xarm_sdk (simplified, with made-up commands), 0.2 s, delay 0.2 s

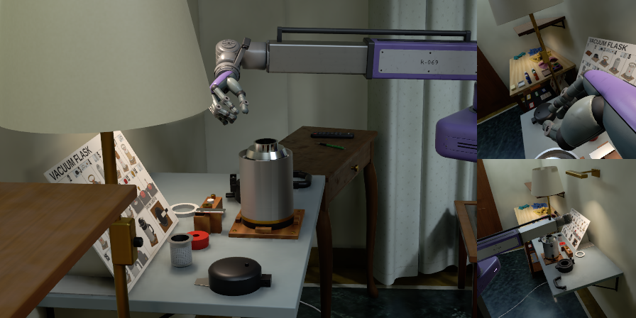R 442 602 305, -81 14 -57, 17 99 0, 13, tips 17 34 121, 21 62 123, 3 62 123, -12 60 119, -29 65 108. Base. Camera -707 1891 694, 64 -71 -28, -75 -66 -4
arm.set_servo_cartesian([441.6, 602.1, 305.0, 179.7, -55.0, 170.5])
arm.set_gripper_position(120)
arm.move_thumb(17.1, 33.6, 121.5)
arm.move_index(20.7, 61.8, 122.5)
arm.move_middle(2.9, 61.7, 122.6)
arm.move_ring(-11.9, 60.5, 119.3)
arm.move_little(-28.8, 65.1, 108.0)
base.move(0.0, 0.0, 0.0)

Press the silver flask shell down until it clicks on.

arm.set_servo_cartesian([439.3, 600.8, 312.7, 179.8, -55.0, 169.9])
arm.set_gripper_position(122)
arm.move_thumb(15.3, 33.2, 121.6)
arm.move_index(20.6, 61.7, 122.5)
arm.move_middle(3.9, 61.7, 122.6)
arm.move_ring(-11.9, 61.9, 119.3)
arm.move_little(-27.8, 64.1, 108.0)
base.move(0.0, -0.1, 0.0)
